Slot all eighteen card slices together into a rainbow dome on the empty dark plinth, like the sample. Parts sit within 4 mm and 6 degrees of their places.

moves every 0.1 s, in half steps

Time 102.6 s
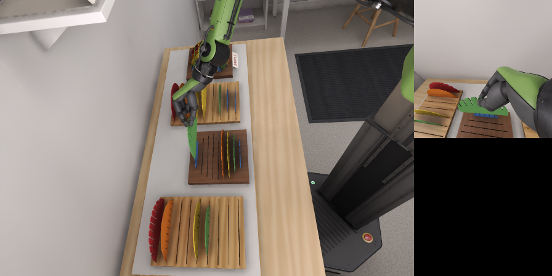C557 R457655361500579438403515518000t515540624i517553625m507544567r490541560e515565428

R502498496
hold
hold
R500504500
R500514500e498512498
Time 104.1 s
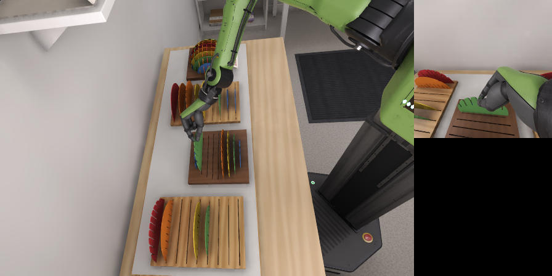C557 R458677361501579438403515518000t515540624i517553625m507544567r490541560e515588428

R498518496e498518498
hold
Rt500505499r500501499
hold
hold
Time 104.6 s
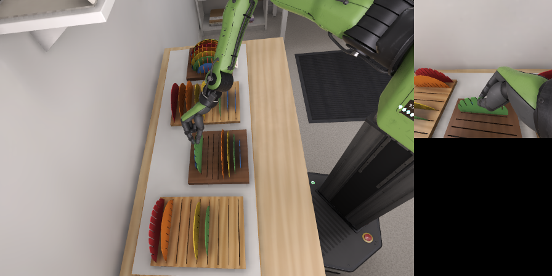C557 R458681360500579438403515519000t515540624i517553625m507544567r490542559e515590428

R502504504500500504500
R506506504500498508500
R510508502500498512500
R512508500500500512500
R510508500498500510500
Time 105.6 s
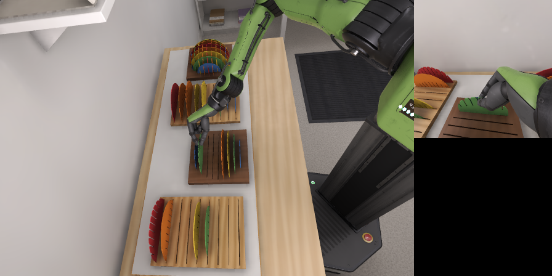C557 R460684361490578438402502518000t515540624i517553625m507544567r490542559e529608435

hold
R502504498504500504500
R502504496506500508500
R502502492504500508500
R500502492500500506500
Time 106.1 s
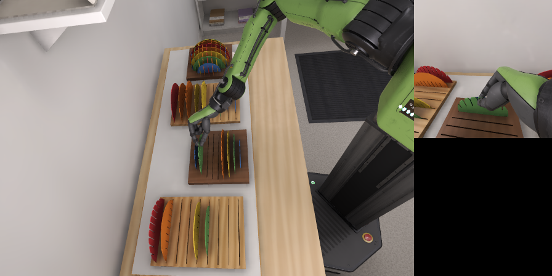C557 R461685361488579440402498518000t515540624i517553625m507544567r490542559e532613435

R500504496498500502500
R500506502496500498500
R500508506494500496500
R498510508492500494500t500504499i500496499
R500510506492500494500t500501500i500499500
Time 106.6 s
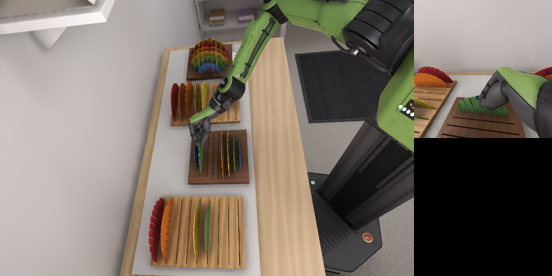C557 R461687361488577437402500518000t515540624i516553625m507544567r490542559e533615435

R500510506492500496500t500499500i500501500
Rt500498500i500502500
Rt500497500i500503500
R500494500502500498500t500496500i499504500
R500488500504500496500t500495500i499505500m500500502r500499503
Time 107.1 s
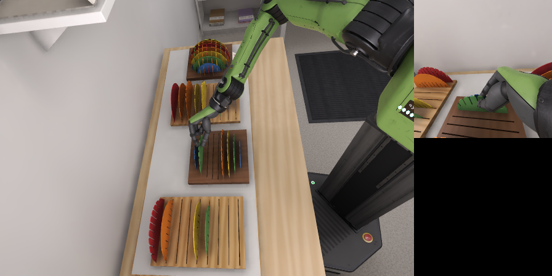C557 R461687362490575434402503518000t515536624i516556625m507544567r490542559e533614435

R500486500504500496500m500500505r500499505
R500486498506502496500r500499505
R500480498512508496500m499500505r500499504
R500476496516512497500i500501500m499500502
R494470496516514501500m500500502
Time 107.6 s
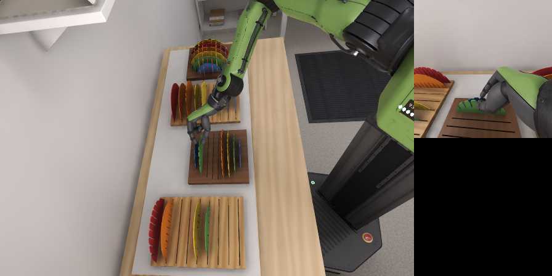C557 R460684362490580440403505522004t515533624i516560626m506543573r490541565e524602433

R484472501514510505500m500500501r500500501
R466488513506498504500
R455506530498486500500
R451514542492480496500
R458512550490478496500
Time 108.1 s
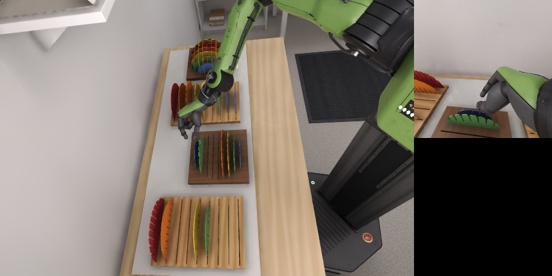C557 R452681367491582444402503519004t515533624i516561626m506543574r490540566e520596431

R466506553492478496500
R474500557492478498500
R480494563490478498500
R486490567490480498500
R494486564492482498500
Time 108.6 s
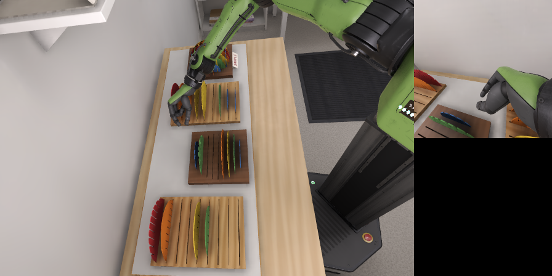C557 R445681383505577436400506499004t515533624i516561626m506543574r490540566e521597432

R500484558492482498500
R504484544494486500500
R505488530496492500500
R503494514498496500500
R502498504
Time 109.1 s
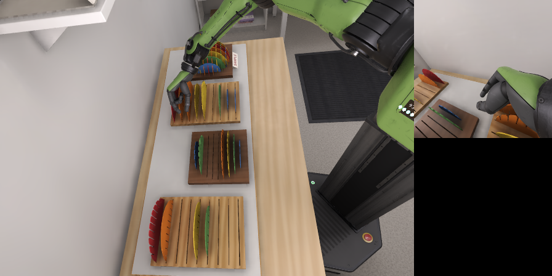C557 R446677394512574434401506488004t515533624i516561626m506543574r490540566e521598432

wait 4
R500500498
hold
hold
hold
B500500495
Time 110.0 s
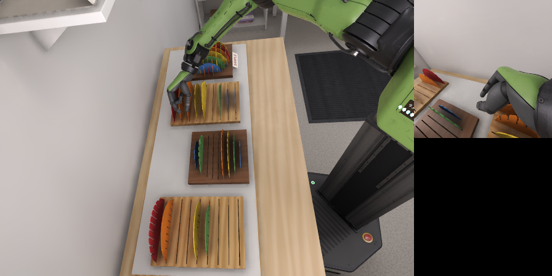C557 R446677393512574434401506488004t515533624i516561626m506543574r490540566e521598432

B500500481
B500500463
R502500504 B500500448
B500500442
B500500446
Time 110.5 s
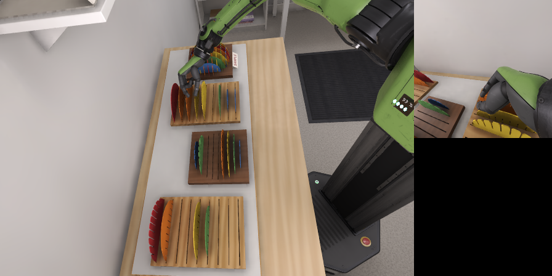C557 R455677415503574433400506502004t515533624i516561626m506543574r490540566e535598443

B500500459
B500500478
hold
R498500494
hold
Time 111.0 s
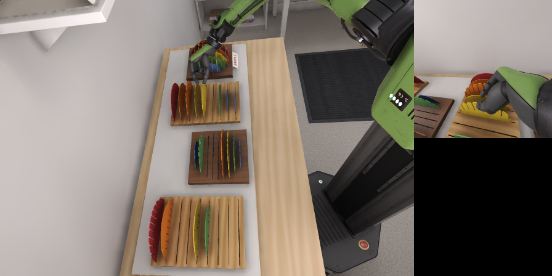C557 R462677427498574432401506510004t515533624i516561626m506543574r490540566e544598448

hold
hold
R504508500500502500500
R508516498500504500500
R508522498502506502500
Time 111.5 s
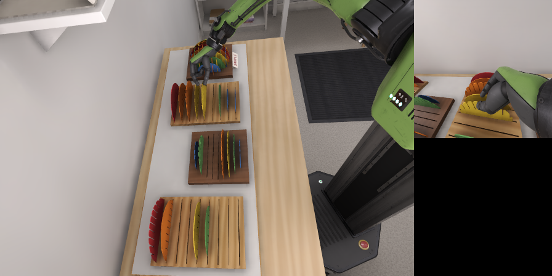C557 R463679426497574433401506511004t515533624i516561626m506543574r490540566e545599448

R506522500504508502500
R502518500504506502500
R502516498504506504500
R500510498504504502500
hold
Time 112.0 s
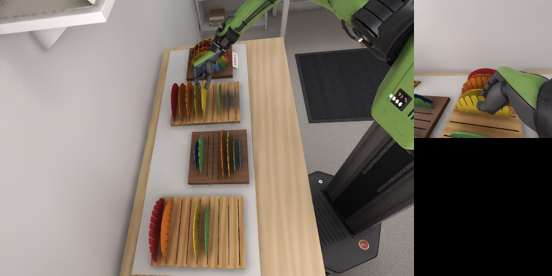C557 R463684426491576436401503517004t515533624i516561626m506543574r490540566e548602449

R500500500
Rt500504500i500496500
Rt500505500i500495500
Rt500505500i500495500
Rt501505500i501494500
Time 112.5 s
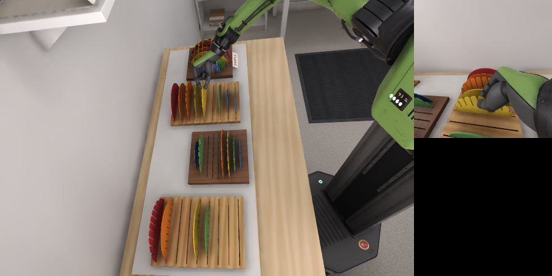C557 R463684426492576436401503517000t515537624i516557626m506543574r490540566e548602449

Rt500504500i501494500
Rt500505500
Rt500503498i500495498r500500499
Rt501506497i501495498m500500497r500500497
hold
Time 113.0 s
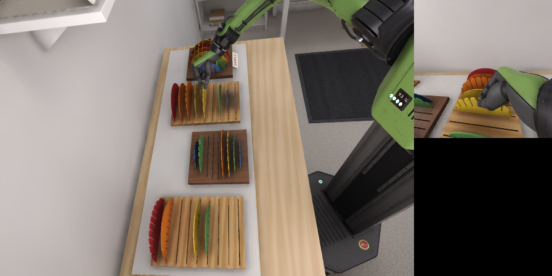C557 R463684426492576436401503517000t515538625i517551625m506543574r490540565e548602449

Rt501507498i500498499m500500497r500500497
Rm500500497r500500497
hold
Rm500500497r500501498
hold
R500492500e500494500
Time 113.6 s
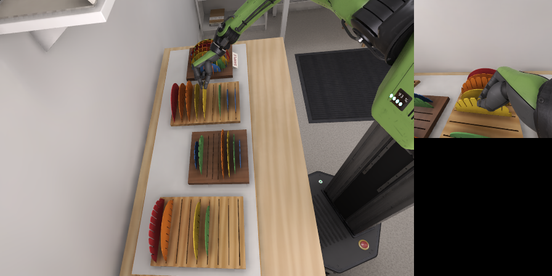C557 R463684426492576436401503517000t515538625i517550625m506544567r490541560e548602449

R500478500e500480500
R500462498e500466500
R502450498e498454500
R502442498e496450500
R502444500e496452500
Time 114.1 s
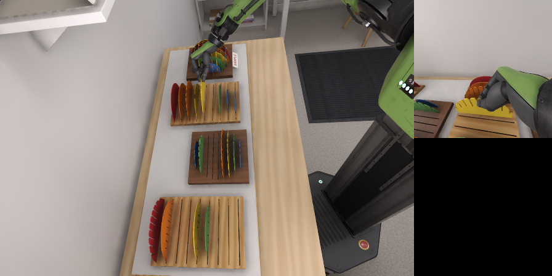C557 R463672426493576435401504516000t515538625i517550625m506543567r490541560e547592449

R504450500e498454500
R504452500e500456500
R504452498e502458500
R504450498e500456500
R504452498e500456500
